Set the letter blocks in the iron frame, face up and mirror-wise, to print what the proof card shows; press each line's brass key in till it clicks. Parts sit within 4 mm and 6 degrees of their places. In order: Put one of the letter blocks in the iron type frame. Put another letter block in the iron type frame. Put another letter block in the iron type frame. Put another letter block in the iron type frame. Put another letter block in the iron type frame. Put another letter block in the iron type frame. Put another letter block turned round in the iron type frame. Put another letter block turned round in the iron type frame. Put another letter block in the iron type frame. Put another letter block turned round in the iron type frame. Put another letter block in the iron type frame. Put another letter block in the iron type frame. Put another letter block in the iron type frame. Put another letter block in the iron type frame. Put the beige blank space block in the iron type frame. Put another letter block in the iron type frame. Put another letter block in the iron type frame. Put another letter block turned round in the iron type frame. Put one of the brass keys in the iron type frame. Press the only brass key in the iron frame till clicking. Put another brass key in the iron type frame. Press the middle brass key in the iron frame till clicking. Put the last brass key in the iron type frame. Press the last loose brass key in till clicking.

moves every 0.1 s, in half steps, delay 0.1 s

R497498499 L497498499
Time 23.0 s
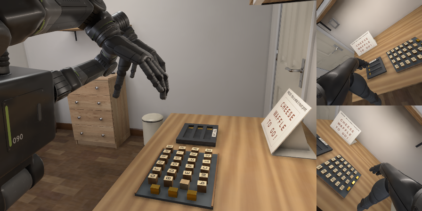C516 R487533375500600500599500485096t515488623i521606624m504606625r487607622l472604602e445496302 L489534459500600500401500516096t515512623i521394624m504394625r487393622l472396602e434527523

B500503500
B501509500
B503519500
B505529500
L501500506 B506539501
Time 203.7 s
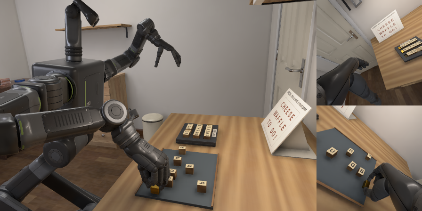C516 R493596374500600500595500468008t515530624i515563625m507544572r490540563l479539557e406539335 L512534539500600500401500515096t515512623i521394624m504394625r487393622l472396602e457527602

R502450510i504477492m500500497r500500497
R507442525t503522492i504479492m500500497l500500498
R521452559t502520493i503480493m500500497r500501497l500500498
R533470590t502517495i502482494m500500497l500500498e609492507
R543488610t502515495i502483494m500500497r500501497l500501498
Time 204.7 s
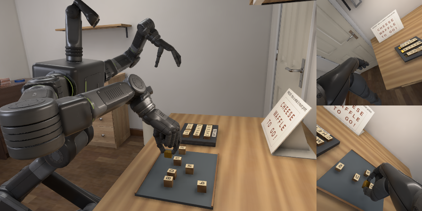C516 R506585407500600500595500468009t515530624i516564625m507544563r490542557l478541551e450538346 L512534539500600500401500515096t515512623i521394624m504394625r487393622l472396602e457527602

R541498616i501488497
R541498616
R542498617
R542498617t501510497i502489497
R541496616t501509498i502490497
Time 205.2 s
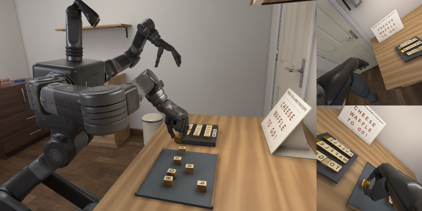C516 R516585434499600500595500468009t515530624i515564625m507545563r490542556l478541551e475537368 L512534539500600500401500515096t515512623i521394624m504394625r487393622l472396602e457527602

R540496614t500507498i501492497
R540496614i501493498
R541498616
R541498616t501511497i502490497
R541498611t502513496i502487496
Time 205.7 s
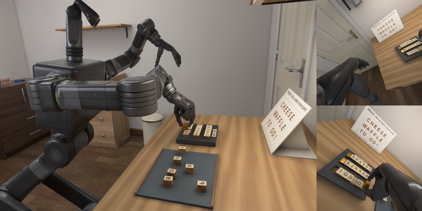C516 R526585462499600500595501468010t515530624i515564625m507545563r490542556l478541551e488537394 L512534539500600500401500515096t515512623i521394624m504394625r487393622l472396602e457527602

R536500600501498497500i502486496
R531504585t502515496i502485496
R521510559i502484495
R512514536t501515496
R505510515t501513496i502486495
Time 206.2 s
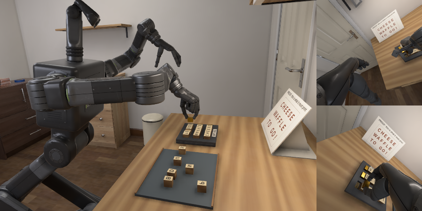C516 R534587482500600500595500469009t516530624i515564625m507545563r490542556l478541551e491537413 L512534539500600500401500515096t515512623i521394624m504394625r487393622l472396602e457527602

Rt501512497i502488497
Rt501510497i502490497
hold
Rt500509497i501490497
Rt500509498
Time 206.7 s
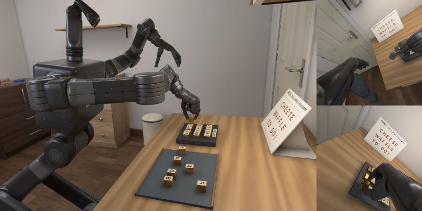C516 R534588483500600500595500469010t515530624i516564625m507545563r490542556l478541551e491537414 L512534539500600500401500515096t515512623i521394624m504394625r487393622l472396602e457527602

Rt500511497i501490497
R496496497t501512497i502488497
hold
R496496497i502489497
R496498497t501511497
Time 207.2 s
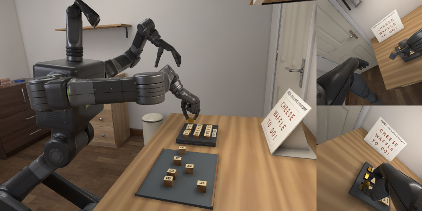C516 R534588483500600500595500469010t515530624i515564625m507545563r490542556l478541551e491537413 L512534539500600500401500515096t515512623i521394624m504394625r487393622l472396602e457527602

Rt501510498i501490497
Rt501509498i501491497
R499506498t501508498i501492498
R501518497t501508498i501493498
R501528497
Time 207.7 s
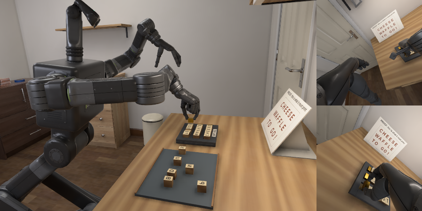C516 R534589483500600500595500469010t515529624i515564625m507545563r490542556l478541551e491538413 L512534539500600500401500515096t515512623i521394624m504394625r487393622l472396602e457527602

R499530498
R497524499
R497514499500502500500
R497508499t501504499i501497499
R497502499t500501500i500501500
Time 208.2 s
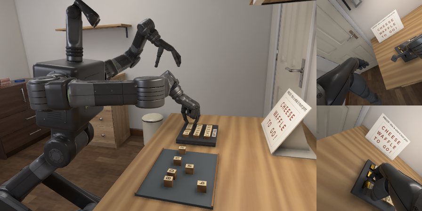C516 R534595483500600500595500468010t515529624i515564625m507545563r490542556l478541551e491541414 L512534539500600500401500515096t515512623i521394624m504394625r487393622l472396602e457527602

R495500498t500499500i500501500
Rt500498500i500502500
Rt500498500i500502500
Rt500497500i500503500
Ri500502500m500500501r500500501
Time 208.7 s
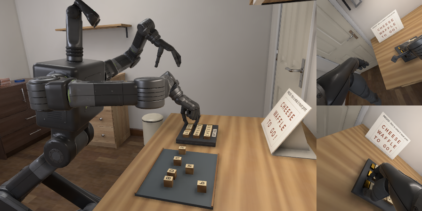C516 R534595483500600500595500468014t515527624i515567625m507545563r490542556l478541551e491541414 L512534539500600500401500515096t515512623i521394624m504394625r487393622l472396602e457527602

R497494499m500499502r500499502l500499501
R497484499
R497472499m500499504r500498503l500499501
R492472502m500500506r500498503l501499505
R482480504m499500506r500499506
R473492508m499500506
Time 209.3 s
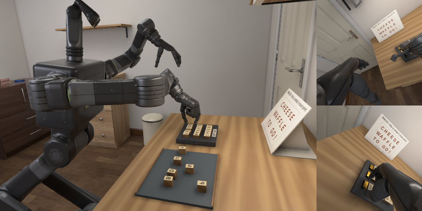C516 R533592483500600500595500468016t515525624i515568625m507543569r490540560l478540554e491539414 L512534539500600500401500515096t515512623i521394624m504394625r487393622l472396602e457527602

R471500509m500499503l500500502
R478510506m500500502r500500502l500500502e499514507
R488516503m500501502r500500502
R496520500l500500502
R497520499
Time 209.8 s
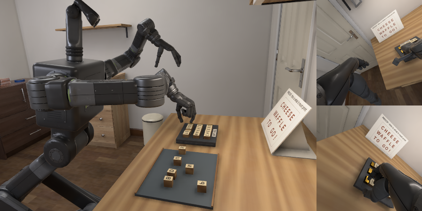C516 R529593485501600500595499468016t515525624i515569625m506543574r490540565l478539558e491541415 L512534539500600500401500515096t515512623i521394624m504394625r487393622l472396602e457526602

R496524497
R496524497
R495524498500498504500
Ri499502501
Ri499502502
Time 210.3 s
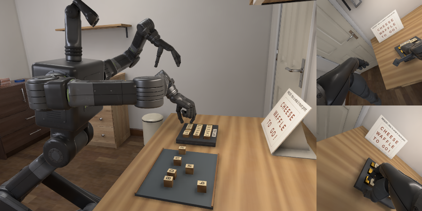C516 R529593485503600500595497468016t515525624i515568624m506544574r490540566l478539559e491541415 L512534539500600500401500515096t515512623i521394624m504394625r487393622l472396602e457527602

hold
Ri500503502
R495516498
R496502497
R496480497
R497454495
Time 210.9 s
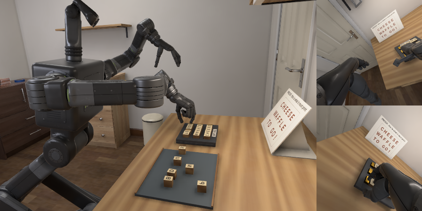C516 R529593485502600500595498468016t515525624i515569626m506544574r490540566l478539559e491541415 L512534539500600500401500515096t515512623i521394624m504394625r487393622l472396602e457527602

R494426478t500495500i500505500
R486414451t500489500i500509499
R480418423t500484500i500514499e489438430
R477430403t500482500i500516499e482442409
R473444391t500482500i500517500
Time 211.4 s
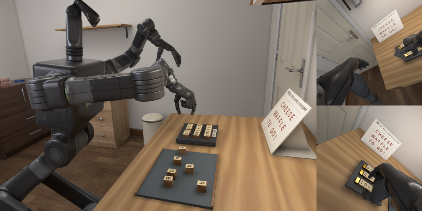C516 R527577476500600500595500468035t515513624i515581626m506544574r490540566l478539559e489529403 L512534539500600500401500515096t515512623i521394624m504394625r487393622l472396602e457527602

R473456385t500482500i500515501
R472462383t500483499i500515499
R472468383i500510498
R471472381t500495499
R471476381
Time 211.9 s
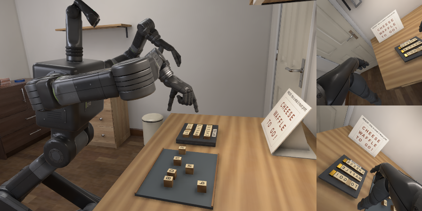C516 R521568449500600500595500468070t515489623i515604624m506544574r490540566l478539559e479524377 L512534539500600500401500515096t515512623i521394624m504394625r487393622l472396602e457527602

R473478389
R475482399
R481486421
R486490442
R490494465
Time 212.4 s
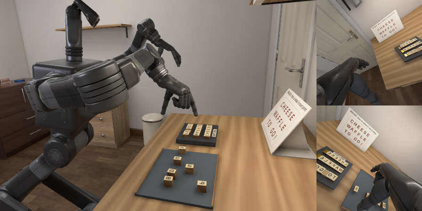C516 R515564427500600500595500468072t515488623i515605624m506544574r490540566l478539559e466525359 L512534539500600500401500515096t515512623i521394624m504394625r487393622l472396602e457527602

hold
hold
R499498498
hold
hold
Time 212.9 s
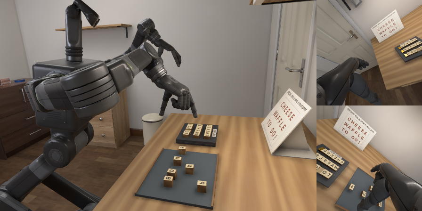C516 R515563424500600500595500468072t515488623i515605624m506544574r490540566l478539559e464525357 L512534539500600500401500515096t515512623i521394624m504394625r487393622l472396602e457527602

hold
R497498499
hold
hold
hold
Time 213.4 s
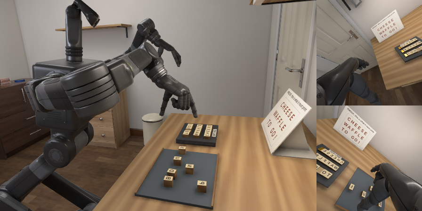C516 R515563424500600500595500468072t515488623i515605624m506544574r490540566l478539559e464525357 L512534539500600500401500515096t515512623i521394624m504394625r487393622l472396602e457527602

hold
hold
hold
hold
hold
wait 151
done
